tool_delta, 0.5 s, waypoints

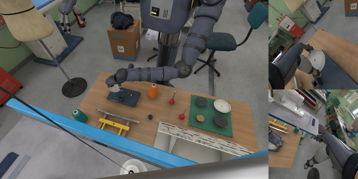R -326 314 660, 0 100 0, -55 0 -84, 96, tips 15 -12 123, 21 106 124, 4 106 125, -13 107 122, -28 104 102. L -173 675 532, -2 100 1, 81 2 -58, 89, tips 15 6 125, 24 -98 125, 6 -96 125, -10 -43 56, -22 -41 51. Base. Camera 758, -5 80 59, 100 6 0

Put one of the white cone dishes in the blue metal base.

R500500500 L500501506500499499485t501482502i499510502m501509500r499500500l500500500 B500500500
